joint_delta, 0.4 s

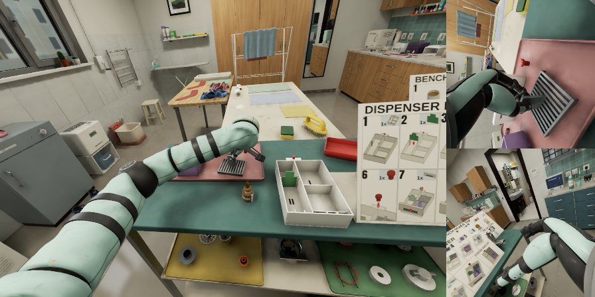R joints -33 54 100 140 -118 86 -105, 297 -469 292, 84 39 -38, 42 -91 -1, 81, tips 13 -10 103, 18 89 104, 3 90 105. L joints 82 48 -51 85 75 -120 82, 662 253 58, -6 45 -89, -99 -13 0, 2, tips 13 -31 105, 20 -46 105, 5 -46 105. Torso joints 156. Base. Head 25 21. Camera 207 39 436, 73 40 -55, 42 -90 -11

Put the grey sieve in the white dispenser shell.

L517505510502526474503498t501488496i499505498m500505498 E499500
